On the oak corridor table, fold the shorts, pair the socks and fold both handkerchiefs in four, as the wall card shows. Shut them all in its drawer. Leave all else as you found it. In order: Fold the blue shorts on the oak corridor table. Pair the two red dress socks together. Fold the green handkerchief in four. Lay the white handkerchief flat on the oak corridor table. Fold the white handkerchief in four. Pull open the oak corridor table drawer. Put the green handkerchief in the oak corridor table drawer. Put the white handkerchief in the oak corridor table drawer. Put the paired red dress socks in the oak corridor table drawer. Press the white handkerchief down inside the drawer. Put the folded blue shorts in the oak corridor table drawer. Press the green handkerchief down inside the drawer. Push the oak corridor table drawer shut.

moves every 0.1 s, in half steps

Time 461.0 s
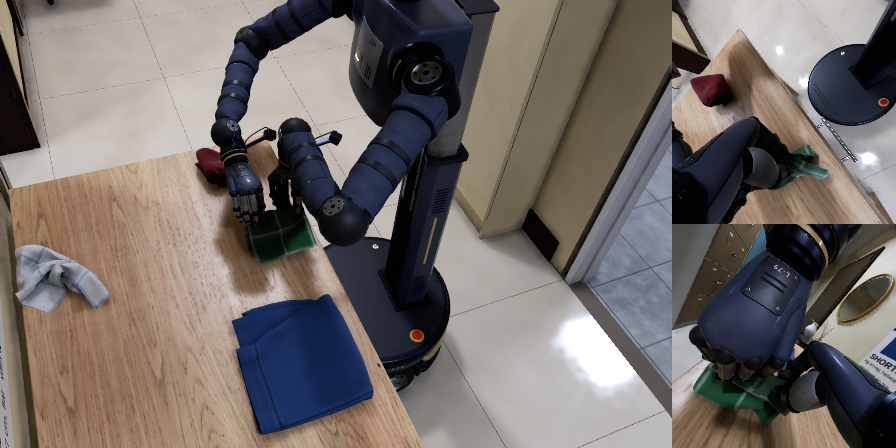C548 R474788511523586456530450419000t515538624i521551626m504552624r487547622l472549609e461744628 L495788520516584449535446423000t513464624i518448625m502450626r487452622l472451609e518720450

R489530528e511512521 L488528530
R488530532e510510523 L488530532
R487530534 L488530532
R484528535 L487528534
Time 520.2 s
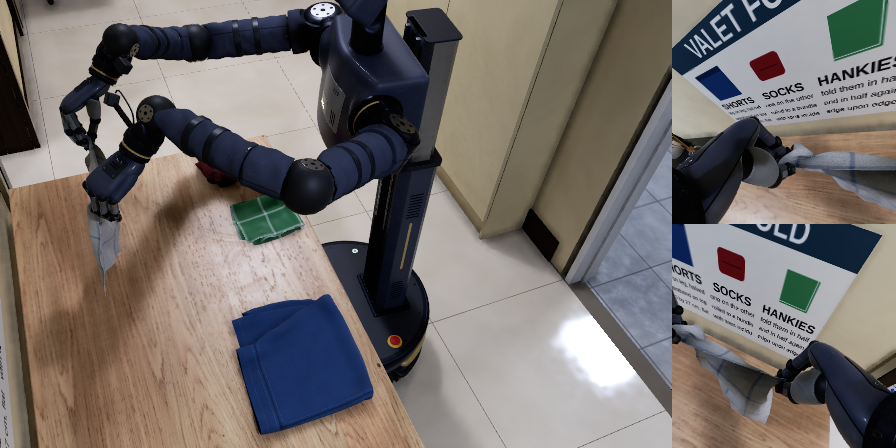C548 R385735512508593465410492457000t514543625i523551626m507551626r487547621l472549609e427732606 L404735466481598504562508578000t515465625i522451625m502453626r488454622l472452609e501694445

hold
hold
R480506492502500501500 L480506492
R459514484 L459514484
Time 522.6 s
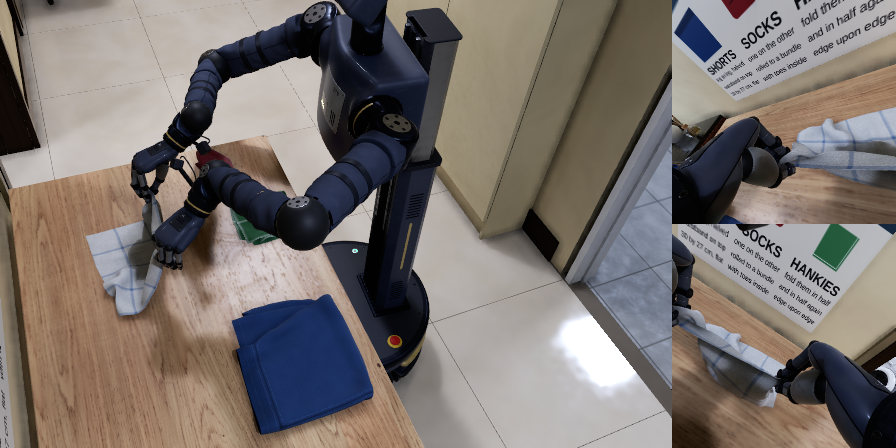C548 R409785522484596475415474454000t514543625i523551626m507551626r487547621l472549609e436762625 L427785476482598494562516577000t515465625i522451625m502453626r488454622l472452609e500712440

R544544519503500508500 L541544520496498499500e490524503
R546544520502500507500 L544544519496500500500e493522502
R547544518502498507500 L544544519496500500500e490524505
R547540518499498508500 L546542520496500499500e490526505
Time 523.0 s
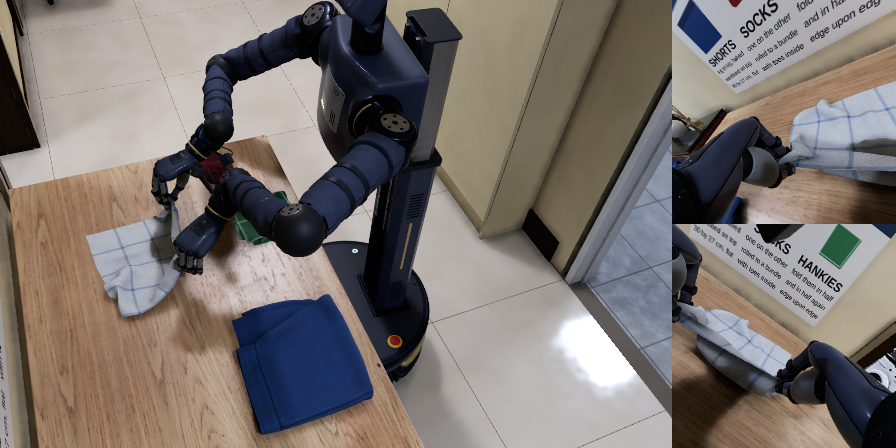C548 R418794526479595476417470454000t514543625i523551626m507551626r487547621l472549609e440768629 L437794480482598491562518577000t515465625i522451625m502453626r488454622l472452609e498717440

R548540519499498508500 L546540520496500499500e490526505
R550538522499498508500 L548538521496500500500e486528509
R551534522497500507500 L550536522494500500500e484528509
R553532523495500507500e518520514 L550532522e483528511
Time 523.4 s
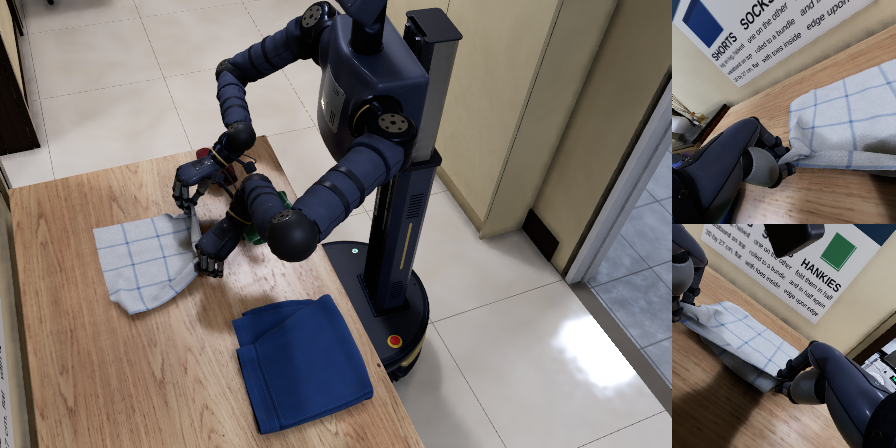C548 R429802531473593474419464454000t514543625i523551626m507551626r487547621l472549609e446774634 L447802484482598487562521576000t515465625i522451625m502453626r488454622l472452609e496723442

R550528522496498505500e525522523 L548526521496500499500
R542518519498498506500e528520522 L542520519496498499500
R533514515e522514515 L531514514
R524510509499500502500e512510509 L523510511498500499500
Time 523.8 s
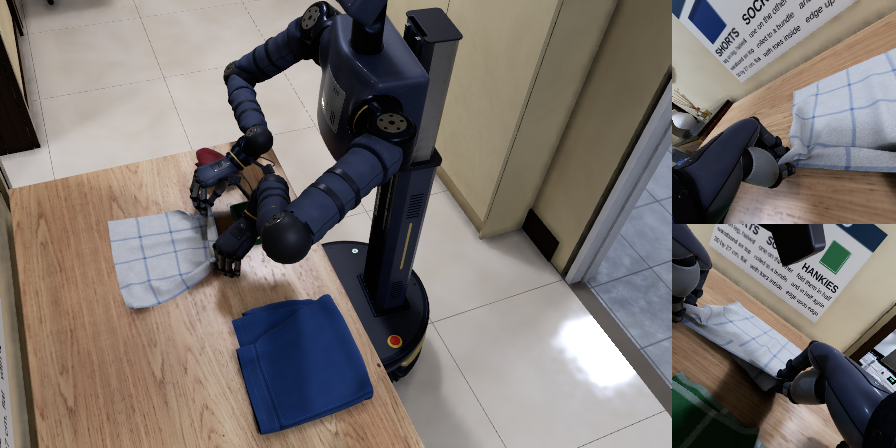C548 R437806534470591472421460454000t514543625i523551626m507551626r487547621l472549609e450778638 L455806488483597485561522576000t515465625i522451625m502453626r488454622l472452609e493727444

R511504504
R504502501 L504502500
hold
hold
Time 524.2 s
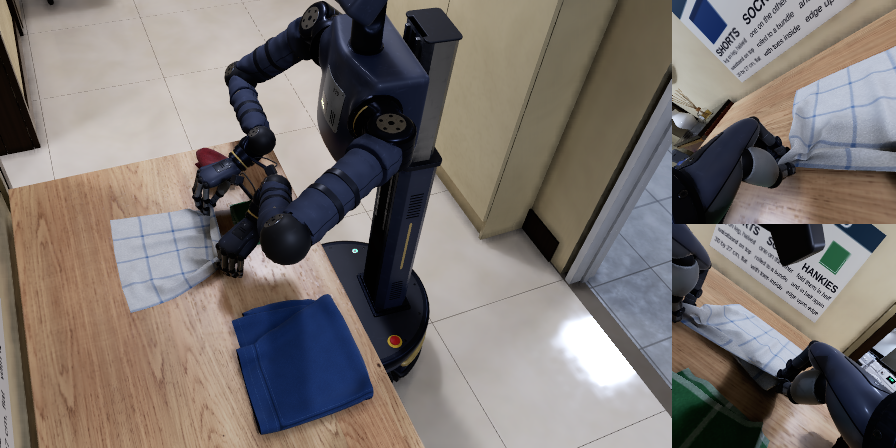C548 R438806535470591472421460454000t514543625i523551626m507551626r487547621l472549609e451779638 L456806488483597485561522576000t515465625i522451625m502453626r488454622l472452609e492728445

R504500501499498502500 Lm503509495r500499500l500499500
R507500505498498506500 Lt502478491i498507497m502500498r499492501l498492502
R510498506497500507500 Lt500504499i500485501m500484501r498476502l497479503
R512498507497500507500 Lt499521500i501470501m499473500r498468500l499472501
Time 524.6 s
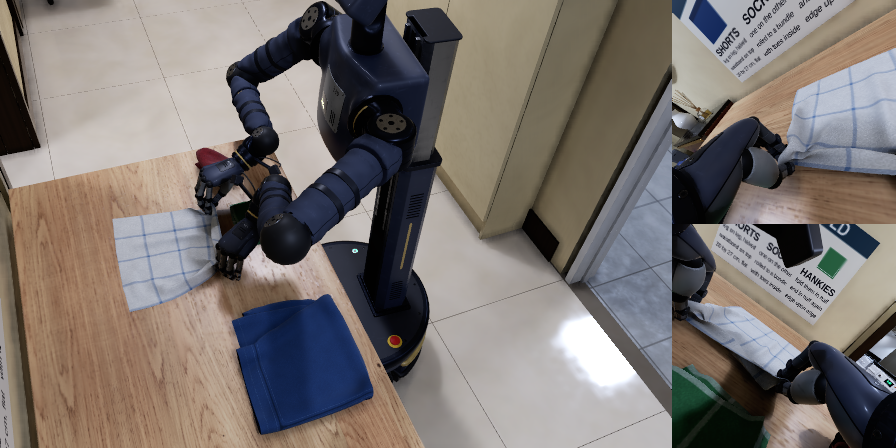C548 R440806535467590470423456454000t514543625i523551626m507551626r487547621l472549609e452780639 L456806488483597485561522576005t516464624i522445626m504443626r486438624l469437612e492728445

R512498509496498509500 Lt499527500i499468499m500470499r500475499l502474498
R512498509496498509500i496480491 Lt500521500i499480499m501482499r502488498l503485498
R514498508497498507500 Lm500491499r502494499l502492498
R514498508497498507500
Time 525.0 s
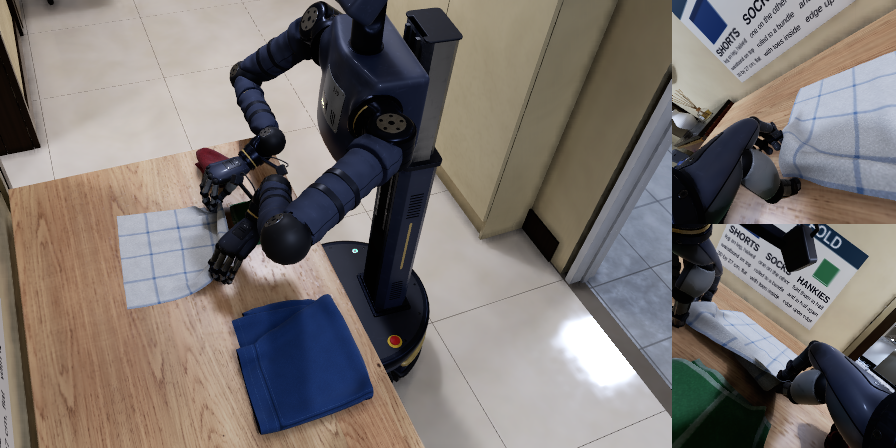C548 R442805537462587468426451454000t514543625i522551626m507551626r487547621l472549609e454781641 L456806488483597485561522576053t515487624i521418625m504419625r487419622l472417609e492728445

R512498507497498507500 Lt500503500r500498500
R509500506497500507500 Lt500503500
R507500505498500506500
R505500504499500504500
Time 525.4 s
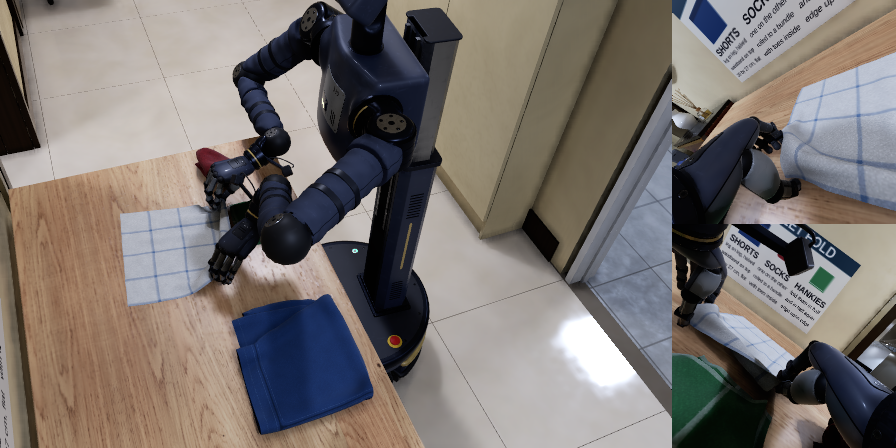C548 R444805538458584466429447455000t514543625i522551626m507551626r487547621l472549609e456782643 L456806488483597485561522576055t515488624i521418625m504418625r487418622l472416609e492728444

Lt500503500
hold
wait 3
L505486498
L509472495500502500500
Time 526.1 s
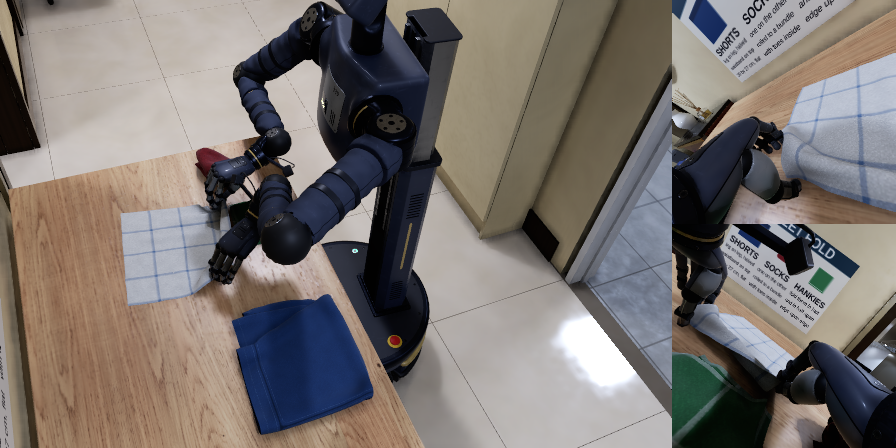C548 R444805538458584466429446455000t514543625i522551626m507551626r487547621l472549609e456782643 L457805488483597485562522576056t515490624i521418625m504418625r487418622l472416609e493728444

L507462488502508501500t500500501
L506458485503514499500t500498500
L502458484505518498500
L498462484506522496500e570470463
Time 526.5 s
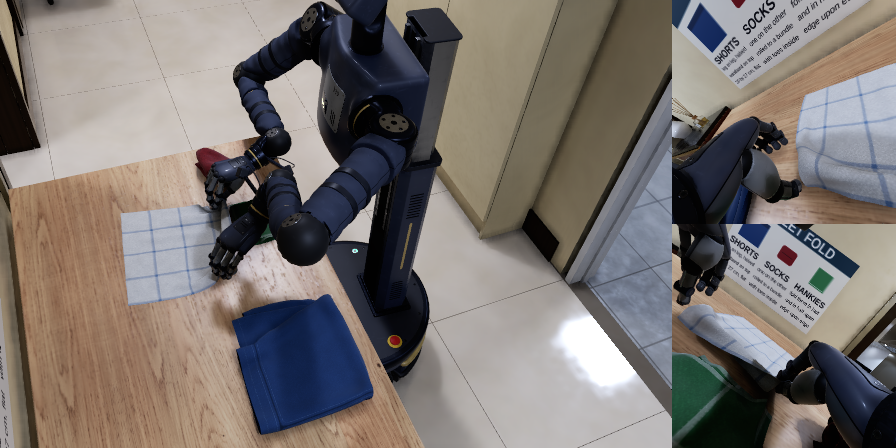C548 R444805538458584466429446455000t514543625i522551626m507551626r487547621l472549609e456782643 L458797485483598489568520570055t515489624i521418625m504418625r487418622l472416609e502720438

L493466484506522496500e577484463
L491468484505522498500e579498469
L489474485505520498500e570502476
L486482486504516500500e554500482
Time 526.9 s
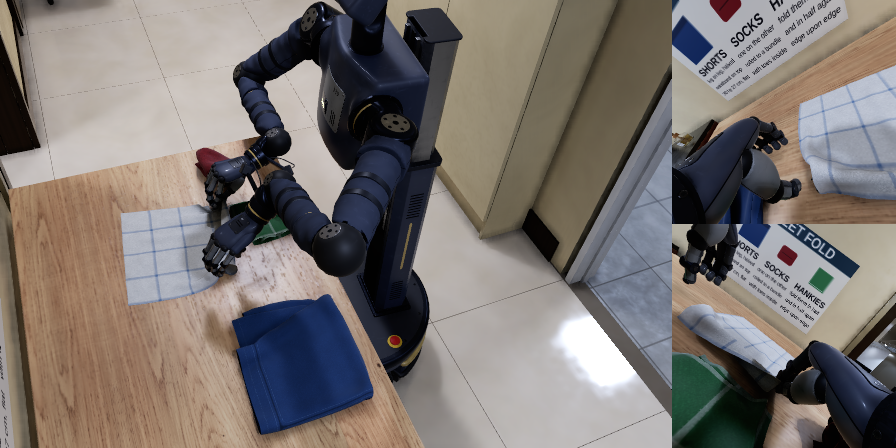C548 R444805538458584466429446455000t514543625i522551626m507551626r487547621l472549609e456782643 L456790482484599495579515559055t515488624i521418625m504418625r487418622l472416609e518719431

L485488490504512500500
L488492493503508499500
L495496496502504501500
hold
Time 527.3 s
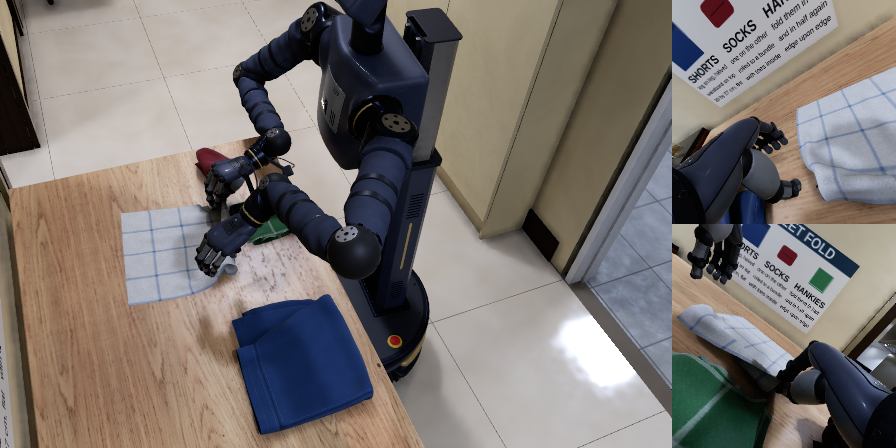C548 R444805538458584466429446455000t514543625i522551626m507551626r487547621l472549609e456782643 L453789480484599498583514554055t515488624i521418625m504418625r487418622l472416609e523718430

hold
hold
hold
hold
L502500505499508497500t500508500i500492500m500492500r500492500l500492499
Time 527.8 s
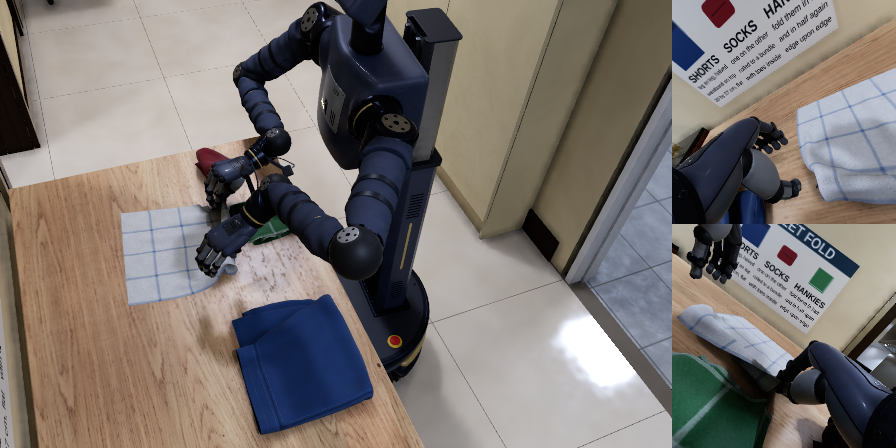C548 R444805538458584466429446455000t514543625i522551626m507551626r487547621l472549609e456782643 L454789480484599499583514554055t515488624i521418625m504418625r487417622l472415609e523718430

L507500509498518493500t500517500i500483500m500483500r500483500l500486496
L510498513498526493500t500516500i500487500m500484500l500487496
L511498515499530491500i500491500
L511498515497532490500
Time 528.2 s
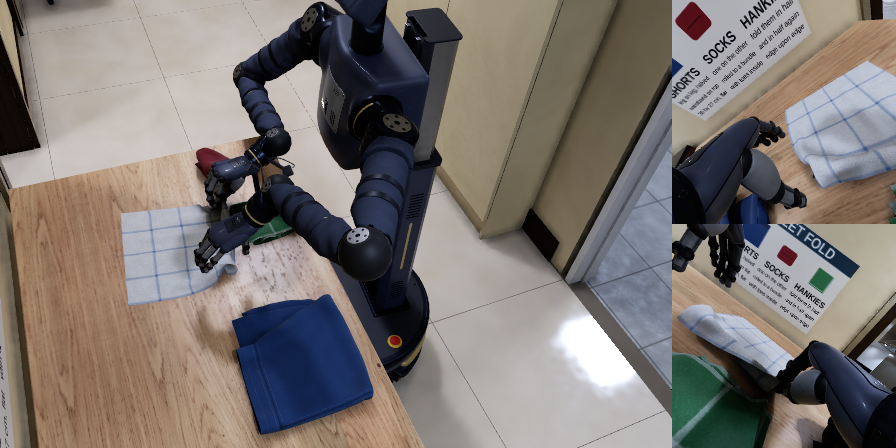C548 R444805538458584466429446455000t514543625i522551626m507551626r487547621l472549609e456782643 L456789483490600500593509536089t515505624i521402626m504401625r487401622l472400605e527717429

L509498516497532490500i500498500
L509500516497532490500e521506495
L507500516497532490500e517502496
L506500513499532491500
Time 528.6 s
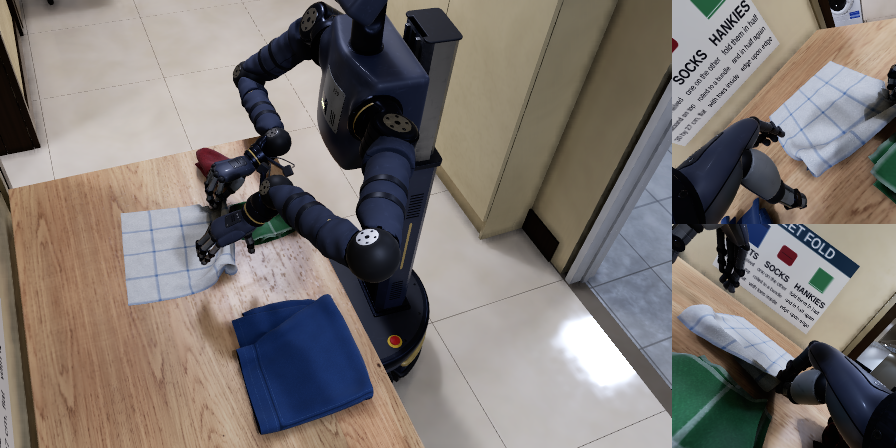C548 R444805538458584466429446455000t514543625i522551626m507551626r487547621l472549609e456782643 L458788486497600499599503513090t515506624i521401626m504401625r487401622l472400605e531717428

L504498512499532491500
R500500500 L503498514497534490500
L500498515498534489500
L499500513498532489500
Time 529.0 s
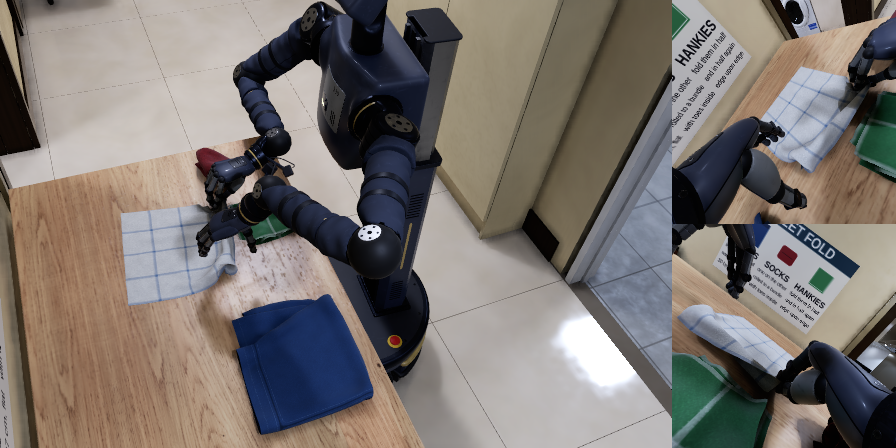C548 R444805538458584466429446455000t514543625i522551626m507551626r487547621l472549609e456782643 L459788489505600497599495488090t515506624i521401626m504401625r487401622l472400605e531715428

L499500513497532490500
L499500513497532490500e492500499
L499500513499532491500
L497500512499532491500
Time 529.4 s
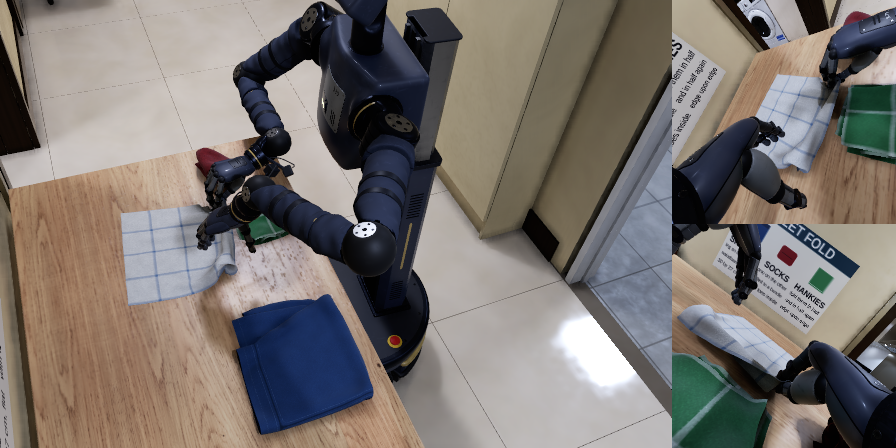C548 R444805538458584466429446455000t514543625i522551626m507551626r487547621l472549609e456782643 L459788492511599494593488465090t515506624i521401626m504401625r487401622l472400605e529714429

L497498512497532490500
L496500511497532490500
L495502513497534490500
L495506513495532490500
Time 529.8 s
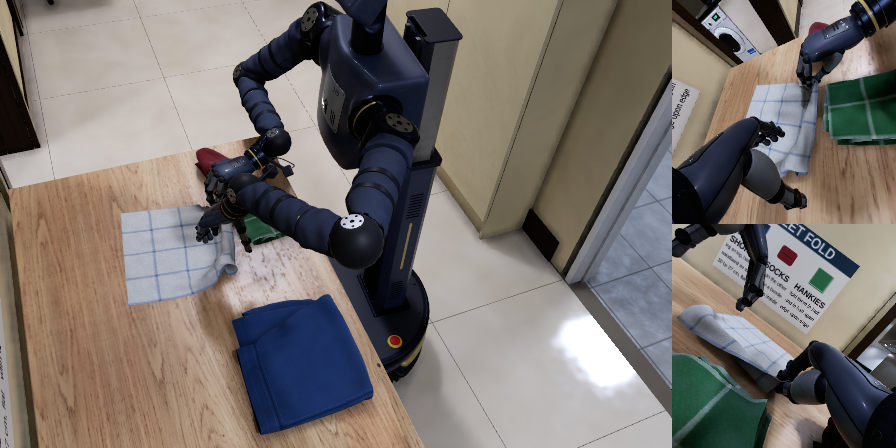C548 R444805538458584466429446455000t514543625i522551626m507551626r487547621l472549609e456782643 L458789494516598488581481444090t515506624i521401626m504401625r487401622l472400605e523711430

L493514512495532490500
L489536511493532491500e449496516
L487556510493530491500
L494564504494520493500
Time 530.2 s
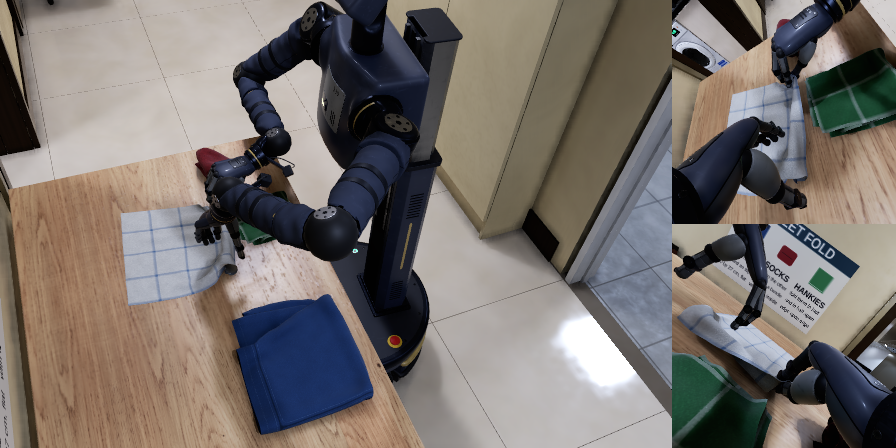C548 R444805538458584466429446455000t513543625i522551626m507551626r487547621l472549609e456782643 L456797496519596480565472429090t515506624i521401626m504401625r487401622l472400605e512711434

L503560497497512497500
L515538484
L522514470e536526484
L530502456
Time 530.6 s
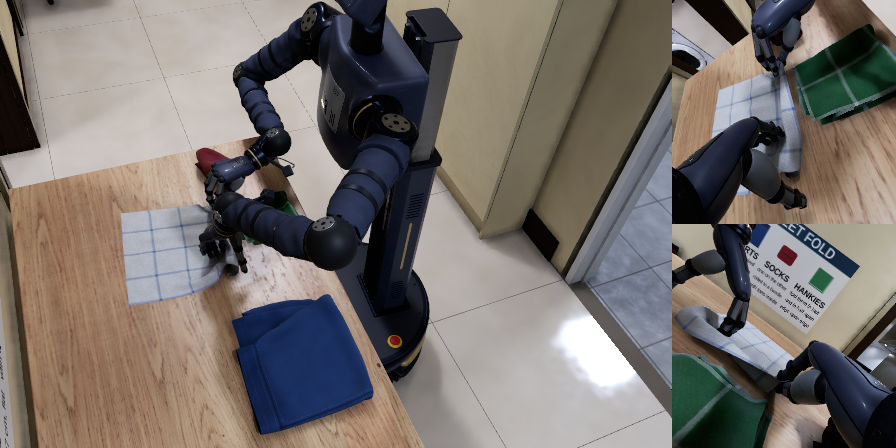C548 R444805538458584466429446455000t513543625i522551626m507551626r487547621l472549609e456782643 L459804492519596478562471427090t515506624i521401626m504401625r487401622l472400605e513716433

L536500445
L537498444
L536498447
L536500452e567514488
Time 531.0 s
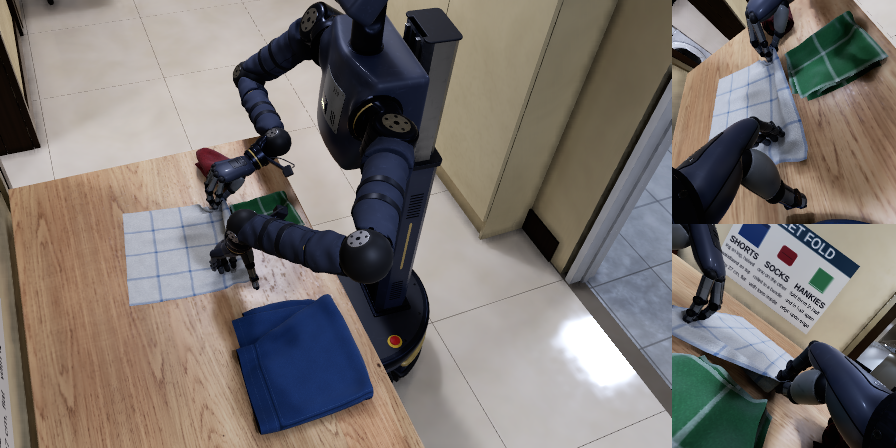C548 R444805538458584466429446455000t513543625i522551626m507551626r487547621l472549609e456782643 L467804480519596479562471427090t515506624i521401626m504400625r487401622l472400605e528719429

L536500452e570520491
Re496498500 L537494454e569512495
L536486458
L524476473501492503500
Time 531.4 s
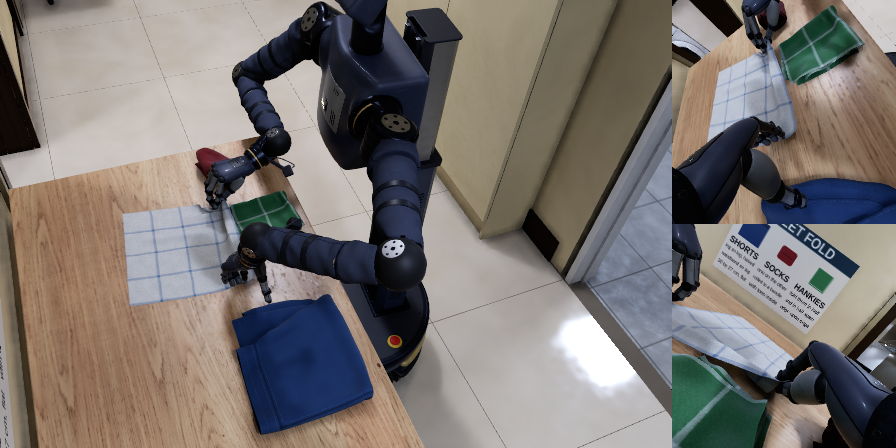C548 R444805538458584466429446455000t513543625i522551626m507551626r487547621l472549609e456782643 L474802471519596479563472427090t515506624i521401626m504400625r487401622l472400605e543721427

L511472487504482506500
L497470492505474509500
L487470495506470511500
L477472498506470511500
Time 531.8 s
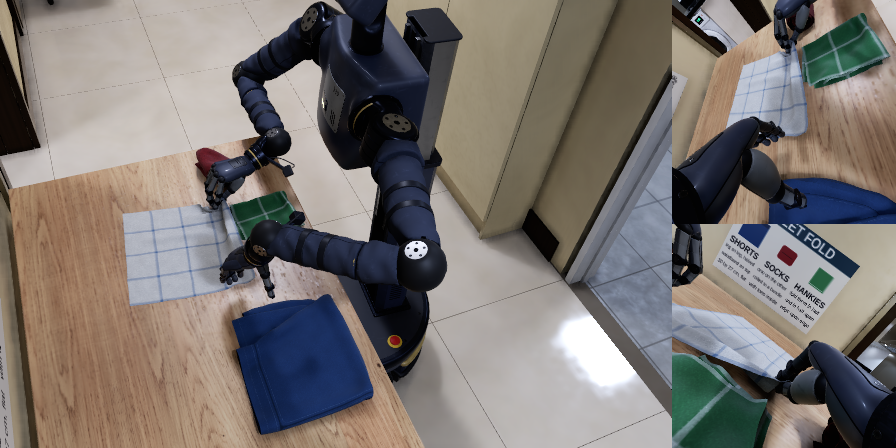C548 R444805538458584466429446455000t514543625i522551626m507551626r487547621l472549609e456782643 L473796469515598486577480440090t515506624i521401626m504400625r487401622l472400605e552722428

L470474501506470511500
L457476505508468512500
L447478509508468512500
L441482513507472509500
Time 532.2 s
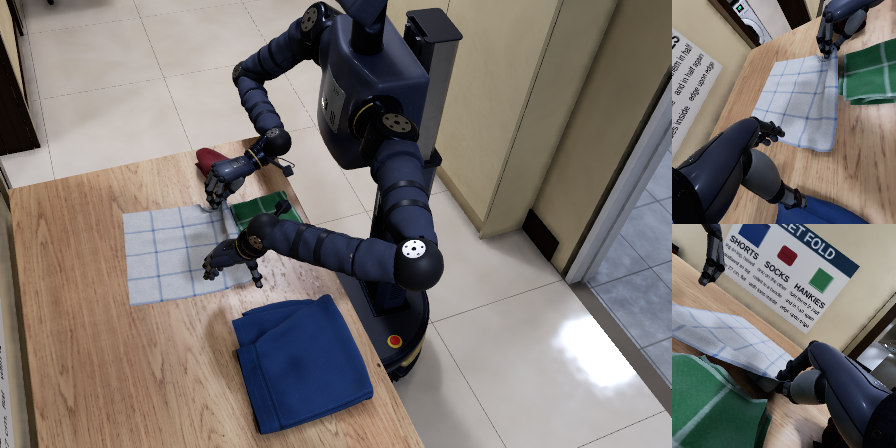C548 R444805538458584466429446455000t513543625i522551626m507551626r487547621l472549609e456782643 L463791471509599495590489459090t515506624i521401626m504400625r487401622l472400605e550722427

L440484515505476509500
L450490513503482508500
L463494511502488505500
L480496507503494503500
